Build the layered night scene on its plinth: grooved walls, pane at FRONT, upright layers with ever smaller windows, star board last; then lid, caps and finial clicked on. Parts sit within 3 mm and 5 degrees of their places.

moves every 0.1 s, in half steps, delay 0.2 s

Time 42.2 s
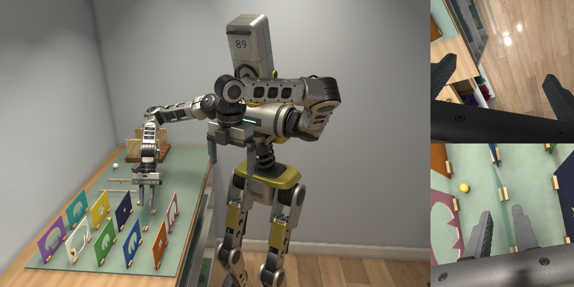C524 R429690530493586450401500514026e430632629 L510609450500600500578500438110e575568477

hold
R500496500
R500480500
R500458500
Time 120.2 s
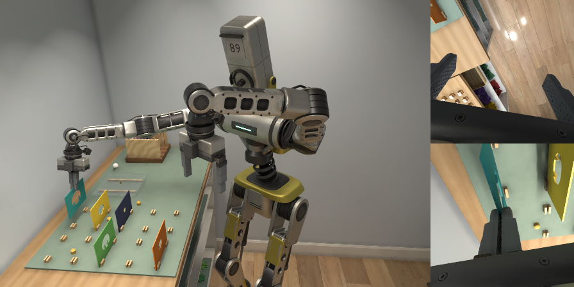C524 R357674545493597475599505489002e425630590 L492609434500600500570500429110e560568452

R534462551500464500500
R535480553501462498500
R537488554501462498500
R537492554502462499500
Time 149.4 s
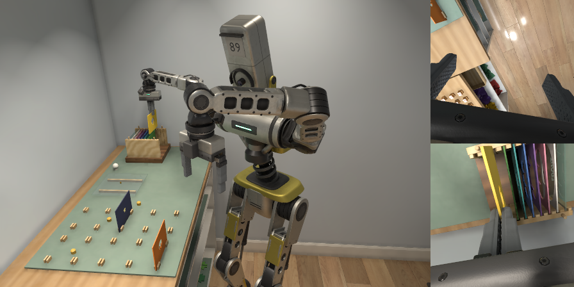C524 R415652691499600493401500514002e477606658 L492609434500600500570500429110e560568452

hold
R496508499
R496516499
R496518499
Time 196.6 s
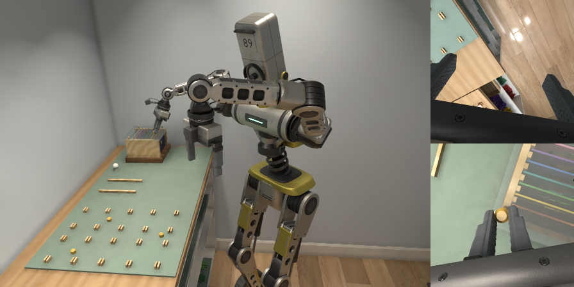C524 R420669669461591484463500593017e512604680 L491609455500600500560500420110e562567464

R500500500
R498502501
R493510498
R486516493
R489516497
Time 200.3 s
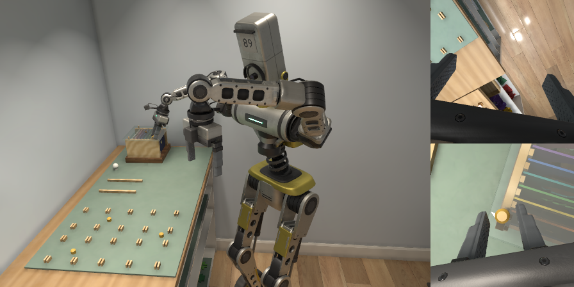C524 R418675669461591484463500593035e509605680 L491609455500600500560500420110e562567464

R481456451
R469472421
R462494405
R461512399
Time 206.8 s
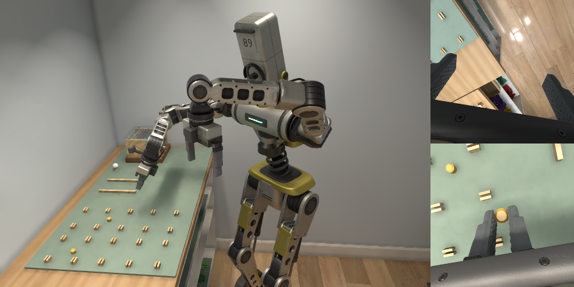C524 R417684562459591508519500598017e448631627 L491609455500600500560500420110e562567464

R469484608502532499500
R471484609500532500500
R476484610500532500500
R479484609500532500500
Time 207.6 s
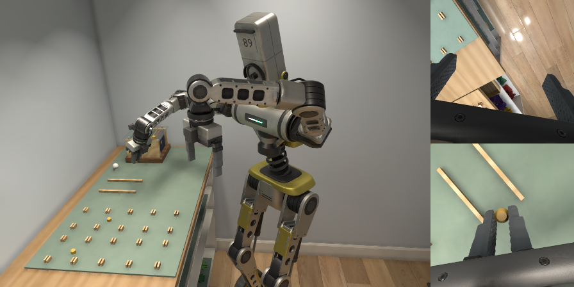C524 R405677608467591526562500578017e460620653 L491609455500600500560500420110e562567464

R501484612500532500500
R503484611500532500500
R507484612502532499500
R511484611502532499500e539478529
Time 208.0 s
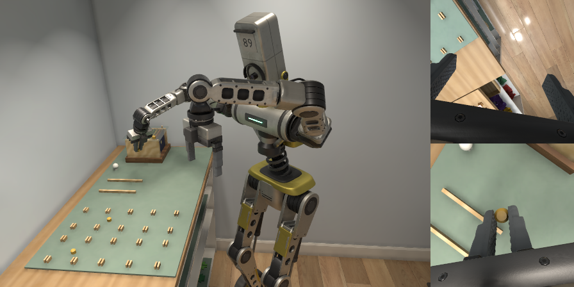C524 R405674633474591533579500562017e469614663 L491609455500600500560500420110e562567464

R515484610500532500500e540482527
R517484609500532500500
R523484610500532500500
R527484609502532499500
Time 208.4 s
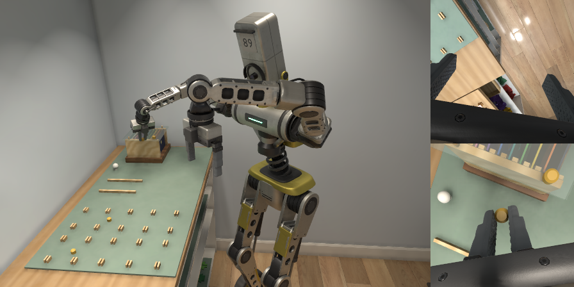C524 R408670659484591539592500538017e480608670 L491609455500600500560500420110e562567464

R532482605502534499500
R536482604500534500500
R538484604500532500500e530492513
R538488604500532500500
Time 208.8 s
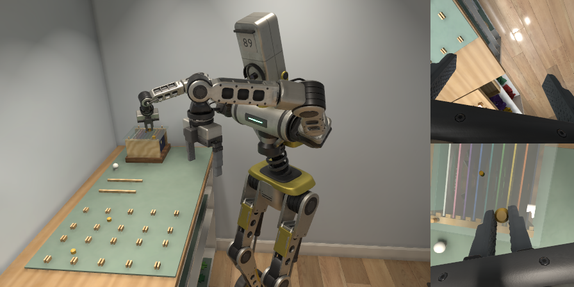C524 R414666682495591542599500514017e487603674 L491609455500600500560500420110e562567464

R536496598500532500500
R534506588502528499500
R525516564502520499500
R513524534500510500500
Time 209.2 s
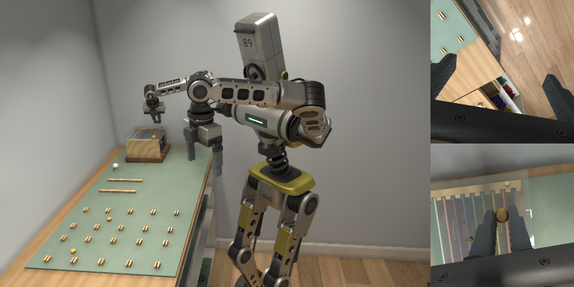C524 R422665703504591542600499491017e491603675 L491609455500600500560500420110e562567464

R504522514500504500500
hold
hold
hold
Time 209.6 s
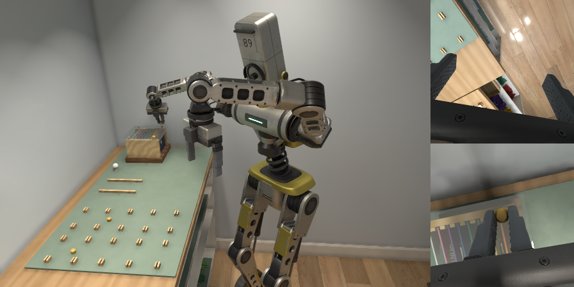C524 R424669708506591542599499486017e490603675 L491609455500600500560500420110e562567464

hold
R502510506
R501518510
R500518508
R499512502
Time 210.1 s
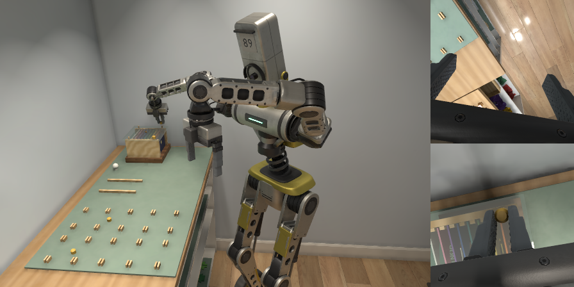C524 R424670709506591542599499486017e490603675 L491609455500600500560500420110e562567464

R500508500
R499506498
R499508498
R500508500
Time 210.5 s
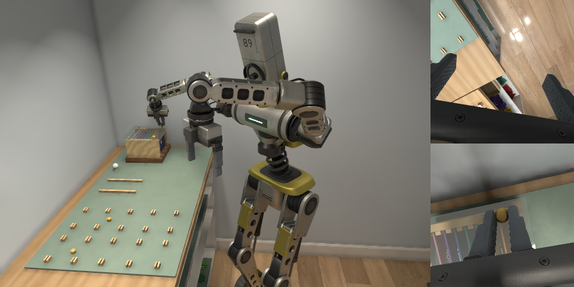C524 R424673710506591542599499486017e489604675 L491609455500600500560500420110e562567464

R500504500
hold
hold
hold
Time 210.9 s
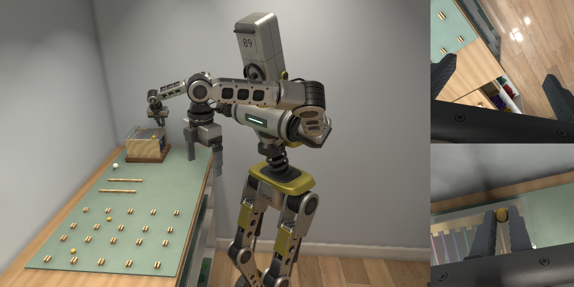C524 R424674710506591542599499486017e489604674 L491609455500600500560500420110e562567464

R500504500
R500510500
R500514500
R500518500
R500518500500500500500
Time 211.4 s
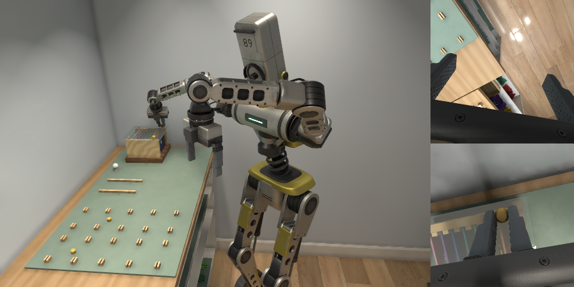C524 R424675710506590542599500486017e489604674 L492609455500600500560500420110e562567464

hold
R500508500
R500504500
hold
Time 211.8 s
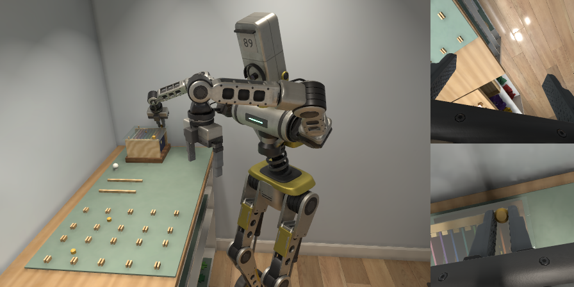C524 R424675710506590543599500486017e489604674 L492609455500600500560500420110e562567464

hold
R500500500
R500498500
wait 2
R500496500500500500518
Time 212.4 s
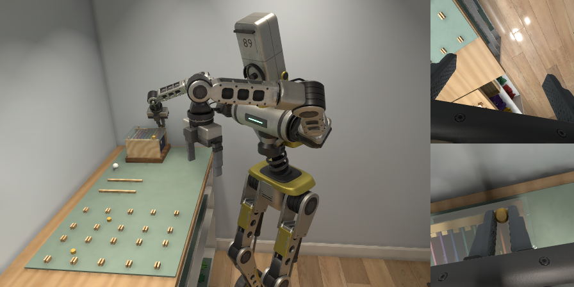C524 R424675710506590542599500486017e489604674 L491609455500600500560500420110e562567464

hold
hold
hold
R500498500
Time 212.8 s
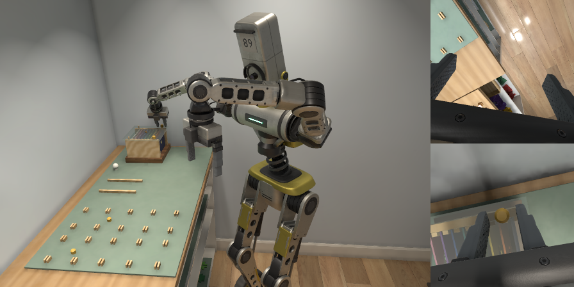C524 R424675710506590542599500486035e489604674 L491609455500600500560500420110e562567464

R500484500
R497468495498500501500e509502504
R486460473492496500500
R473464445485492500500
R461484423481488499500
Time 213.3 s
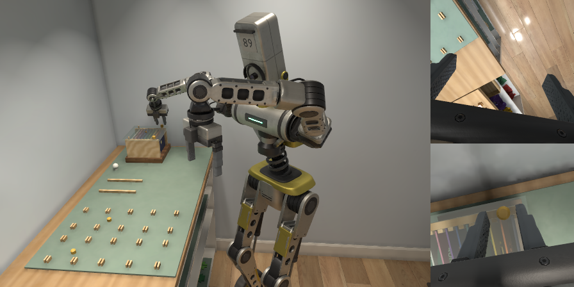C524 R424670709506591541599500486035e490604675 L491609455500600500560500420110e562567464

R455502410477486500500
R452512407475486500500
R452516405473484501500
R454516405473484501500
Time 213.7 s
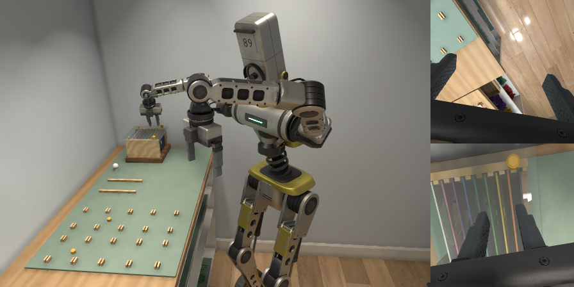C524 R415668692503596527600498496035e486605673 L491609455500600500560500420110e562567464

R455514409475486500500
R460514420477488500500
R467512432482490501500
R476508450488492501500
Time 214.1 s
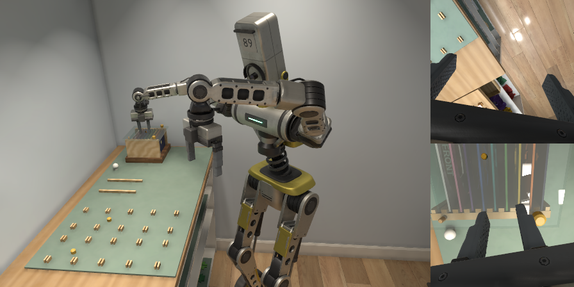C524 R405671672501600509600499507035e478609669 L491609455500600500560500420110e562567464

R485504467492494500500
R491502484
R497500495498500501500
R500500500
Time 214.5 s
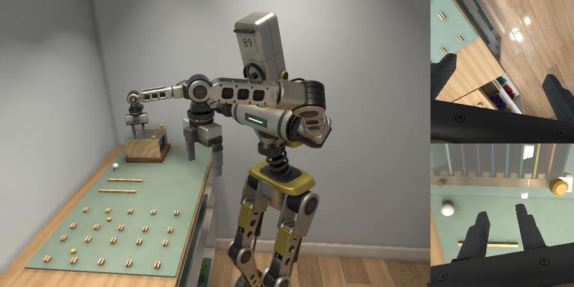C524 R401672662500600501599500512035e473612666 L491609455500600500560500420110e562567464

hold
hold
hold
B501500503
B503500510
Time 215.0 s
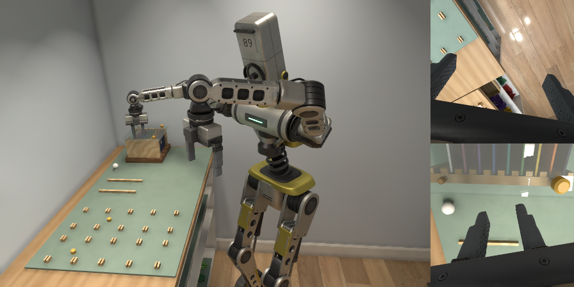C524 R401672662500600500599500512035e473612666 L491609455500600500560500420110e562567464

B506500521
R499500496 B510500533
L501500498 B513501544
R499500496 B516501554
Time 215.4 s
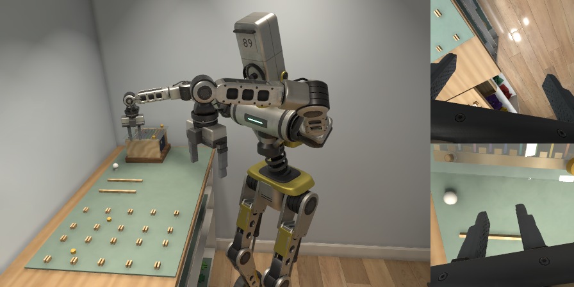C524 R394672651500600500598500518035e465612659 L496608450500600500565500424110e566567463

B519501562
R499500498 L501502498 B521501569
R498500499 B522501574
B523502577
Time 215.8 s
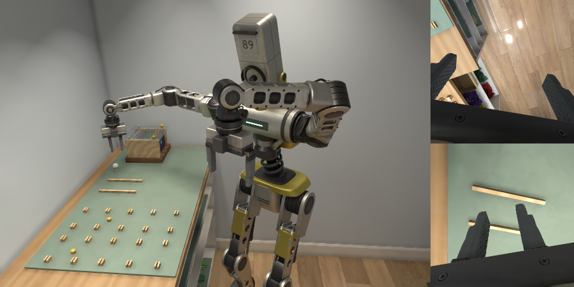C524 R378672620500600500595500533035e450612642 L511608437500600500576500435110e576567461

R499498498 B523502578
B523502579
B523502577
B522501574
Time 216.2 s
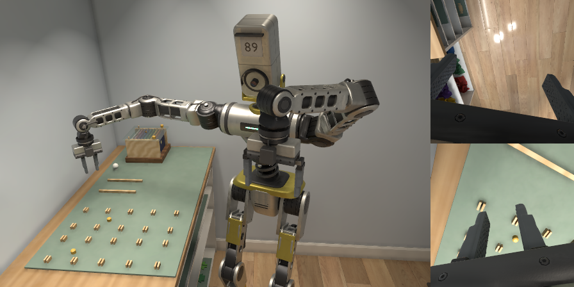C524 R364672569500600500584500554035e430612608 L536609421500600500589500454110e593567460

B520501568
R501500502 B518501562
R501500504 B516501553
B513501544
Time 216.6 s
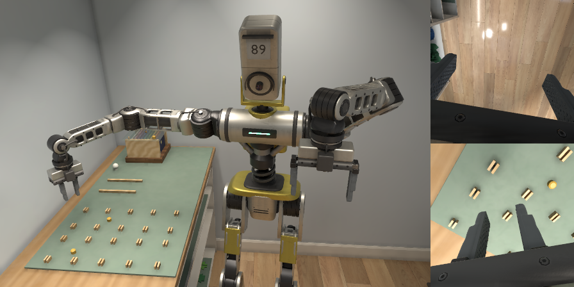C524 R362672521500600500571500570035e417612571 L561609413500600500597500474110e610567463

L498498501 B510500534
R499500502 B507500523
B503500511
R499500504 L496500501
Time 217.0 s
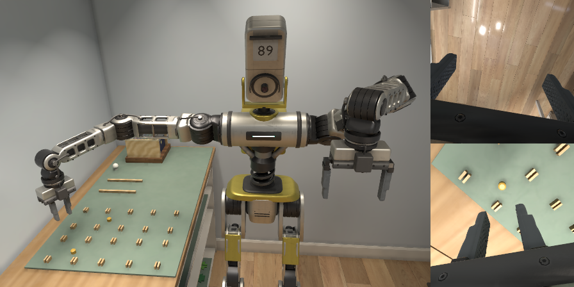C524 R366672493500600500562500579035e414612548 L577609411500600500599500486110e619567467

hold
hold
hold
hold
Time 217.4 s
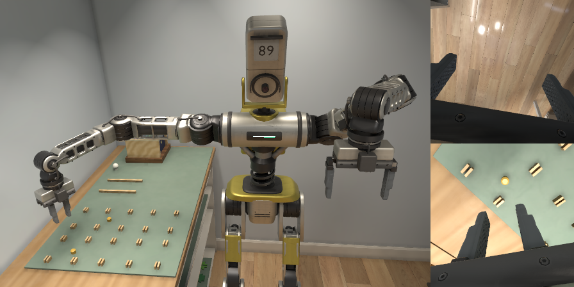C524 R366672492500600500561500579035e414612545 L577608411500600500599500487110e620567467

hold
R501520502
R501546504
R500576506
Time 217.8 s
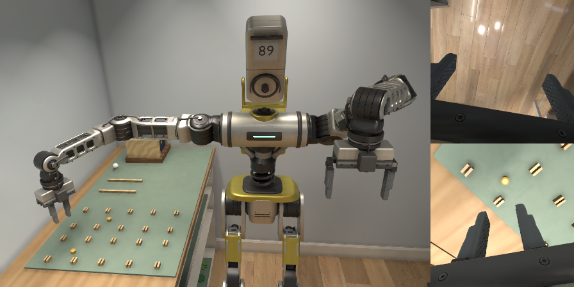C524 R366673492500600500561500579035e414612545 L577609411500600500599500487110e620567467

R500596506
R500604506
R500600508500502500500
R500588506
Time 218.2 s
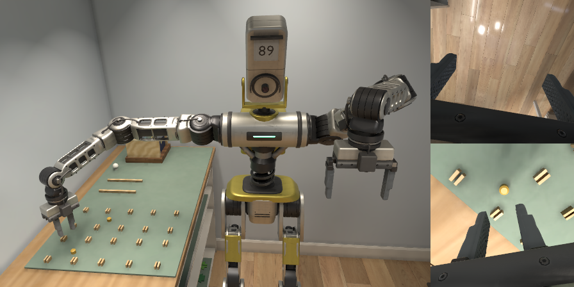C524 R366690493500600500561500579035e414613543 L577609411500600500599500487110e620567467

R499572504
R501554502
R500538500
R500520500
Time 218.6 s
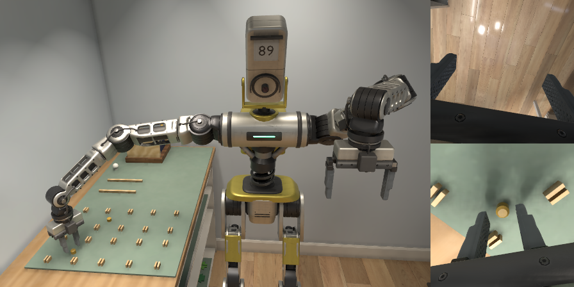C524 R366708494500600500562499579035e414619537 L577609411500600500599500487110e620567467

hold
hold
hold
R500500500500500500466
hold
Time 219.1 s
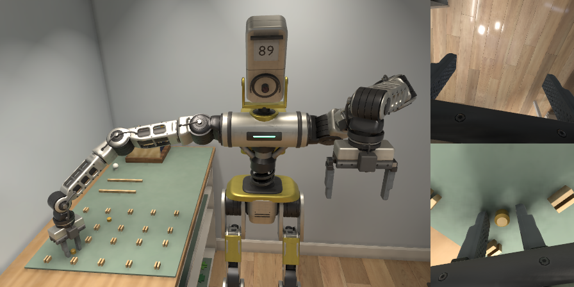C524 R366711494500600500562500579035e414621535 L578609411500600500599500487110e620567467

hold
hold
R500490500
R500474500
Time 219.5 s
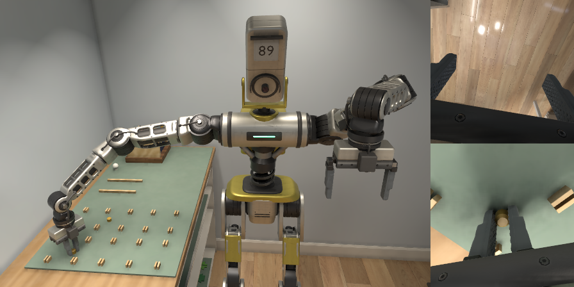C524 R366711494500600500562500579017e414621535 L578609411500600500599500487110e620567467

R499450504
R497426513
R493412527
R489414544
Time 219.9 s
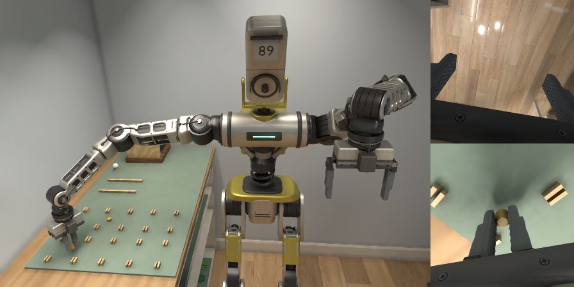C524 R366704495500600500562500579017e414619538 L577609411500600500599500487110e620567467

R487422559
R483432569
R482438573e514474552
R481442577
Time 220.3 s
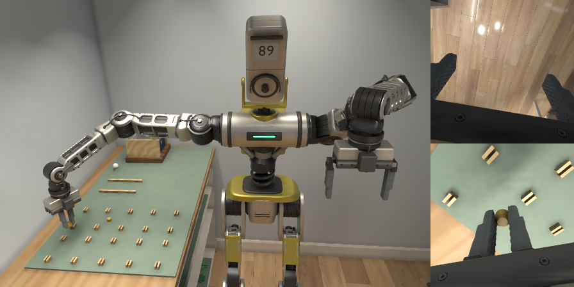C524 R364686505500600500562500579017e415610549 L577609411500600500599500487110e620567467

R482444579
R480444582500498500500
R483448575
R485454566
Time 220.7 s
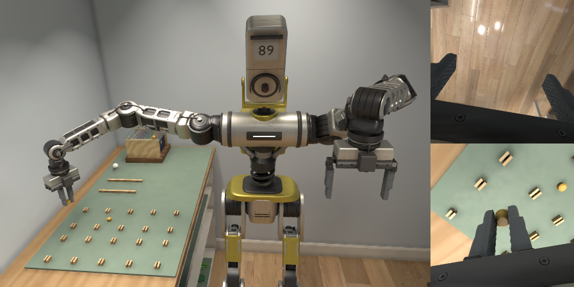C524 R360673522500600500562500579017e418604560 L577609411500600500599500487110e620567467

R486464549
R490476534
R495486520
R498494509
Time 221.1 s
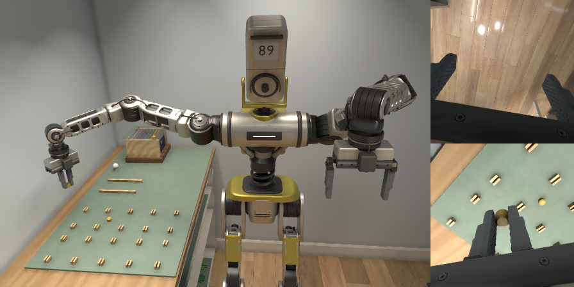C524 R356664535500600500561500579017e421600566 L578609411500600500599500487110e620567467

hold
hold
B499500500
B492500500
B478500501
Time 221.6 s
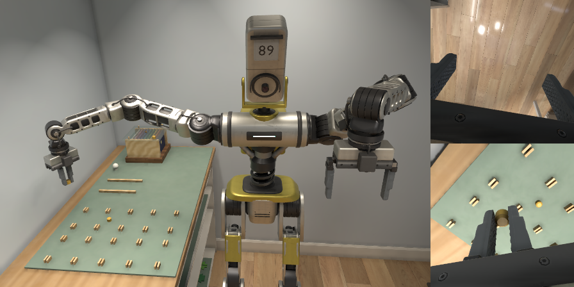C524 R356663537500600500561500579017e421600566 L577609411500600500599500487110e620567467

B462500501
B450500502
B444500502
B444500502
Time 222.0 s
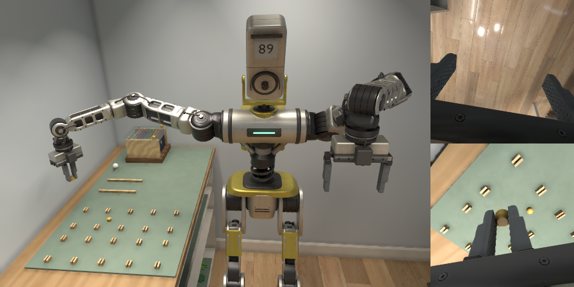C524 R358663547500600500561500579017e422600574 L579609422500600500599500487110e621567476

B448500502
B457500502
B471500501
B487500500
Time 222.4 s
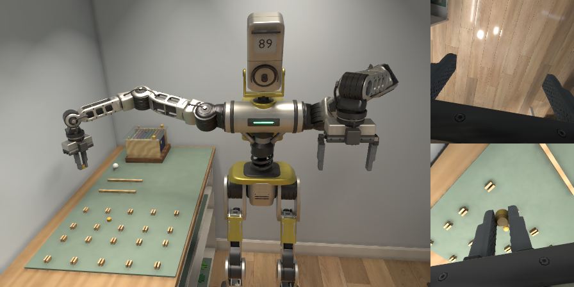C524 R361663569500600500560500580017e425600597 L583608446500600500599500488110e625567500

B498500494
B502500483
B501500468
R500500506 L497498503 B500500454
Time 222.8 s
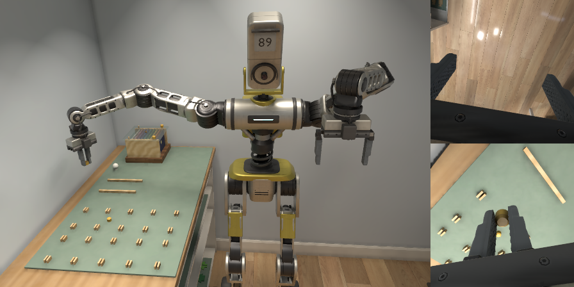C524 R361663576500600500561500579017e426600606 L582609450500600500599500487110e626567508

B500500443
R499500502 B500500435
B499500429
R501500502 L498500501 B499500425
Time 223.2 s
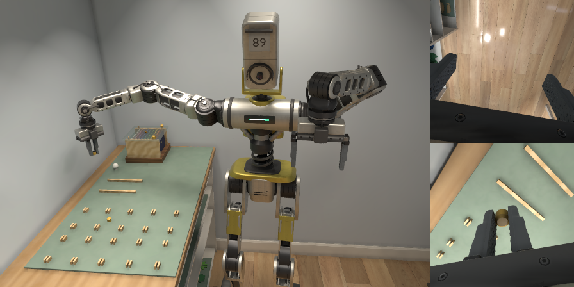C524 R363663604500600500572500570017e430599621 L563609447500600500596500473110e615567498

B500500426
B500500430
B500500437
B500500446
